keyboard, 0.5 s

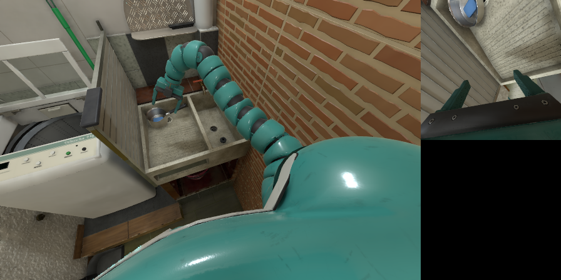R -218 469 513, -43 88 -21, 90 42 -12, 96. Camera 851, 0 83 56, 100 0 0

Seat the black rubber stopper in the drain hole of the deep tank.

> d12 f17 w55 k20 e26 j25 x8
